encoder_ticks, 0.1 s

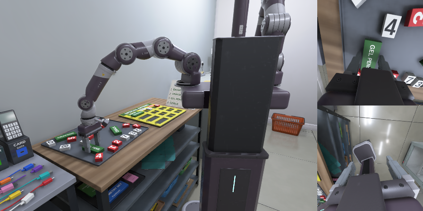R joints 10 -6 29 129 0 28 2, 291 -230 240, 0 0 -100, -21 -98 0, 94. L joints 112 62 23 59 0 36 -45, -125 641 25, 0 0 -100, 92 -38 0, 53. Torso joints 824. Base. Camera -842 252 457, 95 9 -30, 9 -100 -2
2166,1983,2382,3513,2048,2362,2071,94,3324,2756,2313,2716,2047,2455,1540,53,824,0,0,2048

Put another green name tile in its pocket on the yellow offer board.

2166,1983,2382,3513,2048,2362,2071,94,3324,2757,2313,2715,2047,2456,1540,32,824,0,0,2048
